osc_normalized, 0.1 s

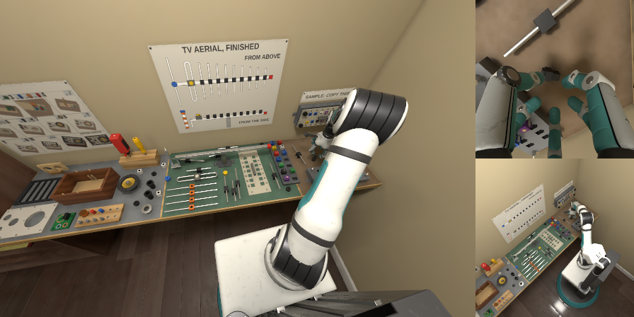R 517 -421 89, 15 -17 -97, 5 -98 18, 47, tips 0 -37 147, 28 -9 147, 17 23 147, -17 24 147, -28 -9 147. Base. Camera 17 167 758, 63 -14 -77, -23 -97 0

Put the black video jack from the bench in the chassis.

[0.000, 0.001, -0.003, -0.020, 0.000, 0.080, 0.51, 0.000, 0.002, -0.006, 0.009, 0.001, -0.006, 0.003, 0.001, -0.006, -0.007, 0.005, -0.007, -0.016, -0.005, -0.006, 0.000, 0.000, 0.000]
